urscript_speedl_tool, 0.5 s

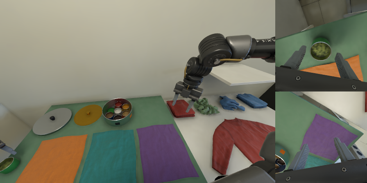R 225 353 335, -12 98 -13, 75 0 -66, 61. L -608 493 134, 1 100 0, 37 0 93, 71. Base. Head -14 37. Camera 1396, 0 61 80, 100 0 0

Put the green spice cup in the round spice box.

speedl(in_tool([0.000, 0.000, 0.000, 0.00, 0.00, 0.00]), a=5) # right
rq_move(113) # right
speedl(in_tool([0.000, 0.001, 0.062, 0.02, 0.01, 0.00]), a=5) # left
rq_move(90) # left
set_base([0.000, 0.000, 0.000])
set_head([0.00, 0.00])
